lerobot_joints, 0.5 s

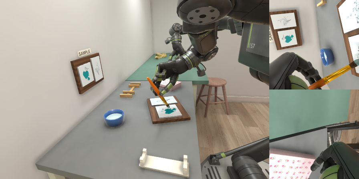R joints 69 91 -71 114 -64 80 -11, 362 -342 120, 50 64 -59, -71 -8 -70, 8, tips 15 30 125, 16 63 125, 7 44 75, -10 40 66, -22 39 59. L joints 104 8 -117 123 42 -105 67, 442 74 124, 43 70 -57, -85 52 0, 8, tips 15 -35 124, 23 -57 125, 7 -58 126, -10 -43 56, -22 -42 51. Torso joints 282. Base. Camera 433 568 341, 18 -91 -38, -98 -15 -11
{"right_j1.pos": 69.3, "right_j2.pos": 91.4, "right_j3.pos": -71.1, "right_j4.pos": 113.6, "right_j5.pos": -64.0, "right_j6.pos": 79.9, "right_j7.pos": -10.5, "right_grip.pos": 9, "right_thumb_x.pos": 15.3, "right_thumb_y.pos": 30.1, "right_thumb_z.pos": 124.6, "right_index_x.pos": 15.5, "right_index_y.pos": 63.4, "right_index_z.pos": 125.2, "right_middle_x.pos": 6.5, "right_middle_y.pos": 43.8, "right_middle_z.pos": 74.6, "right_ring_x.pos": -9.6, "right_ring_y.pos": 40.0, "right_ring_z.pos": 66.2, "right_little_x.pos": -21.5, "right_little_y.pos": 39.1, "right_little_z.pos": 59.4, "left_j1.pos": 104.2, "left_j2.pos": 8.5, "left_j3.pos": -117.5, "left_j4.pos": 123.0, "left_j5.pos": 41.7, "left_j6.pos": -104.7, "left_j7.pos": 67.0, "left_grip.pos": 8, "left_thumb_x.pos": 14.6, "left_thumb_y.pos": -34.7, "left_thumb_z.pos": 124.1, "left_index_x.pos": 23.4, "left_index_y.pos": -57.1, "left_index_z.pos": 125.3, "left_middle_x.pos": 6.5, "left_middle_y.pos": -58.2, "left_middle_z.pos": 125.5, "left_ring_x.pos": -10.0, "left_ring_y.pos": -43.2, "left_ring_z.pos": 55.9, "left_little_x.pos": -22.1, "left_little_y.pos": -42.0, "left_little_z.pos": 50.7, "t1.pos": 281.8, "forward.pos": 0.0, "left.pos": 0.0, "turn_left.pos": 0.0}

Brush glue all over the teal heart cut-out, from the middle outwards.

{"right_j1.pos": 69.3, "right_j2.pos": 91.4, "right_j3.pos": -71.1, "right_j4.pos": 113.6, "right_j5.pos": -64.0, "right_j6.pos": 79.9, "right_j7.pos": -10.5, "right_grip.pos": 9, "right_thumb_x.pos": 15.2, "right_thumb_y.pos": 30.5, "right_thumb_z.pos": 124.3, "right_index_x.pos": 15.4, "right_index_y.pos": 63.8, "right_index_z.pos": 125.2, "right_middle_x.pos": 6.5, "right_middle_y.pos": 43.7, "right_middle_z.pos": 74.6, "right_ring_x.pos": -9.6, "right_ring_y.pos": 40.1, "right_ring_z.pos": 66.4, "right_little_x.pos": -21.4, "right_little_y.pos": 39.1, "right_little_z.pos": 59.5, "left_j1.pos": 102.1, "left_j2.pos": 8.1, "left_j3.pos": -118.7, "left_j4.pos": 125.5, "left_j5.pos": 40.3, "left_j6.pos": -107.3, "left_j7.pos": 69.8, "left_grip.pos": 0, "left_thumb_x.pos": 16.8, "left_thumb_y.pos": -51.5, "left_thumb_z.pos": 118.2, "left_index_x.pos": 21.7, "left_index_y.pos": -47.6, "left_index_z.pos": 121.6, "left_middle_x.pos": 5.8, "left_middle_y.pos": -51.1, "left_middle_z.pos": 122.2, "left_ring_x.pos": -10.2, "left_ring_y.pos": -43.0, "left_ring_z.pos": 55.8, "left_little_x.pos": -21.7, "left_little_y.pos": -42.1, "left_little_z.pos": 50.7, "t1.pos": 281.8, "forward.pos": 0.0, "left.pos": 0.0, "turn_left.pos": 0.0}
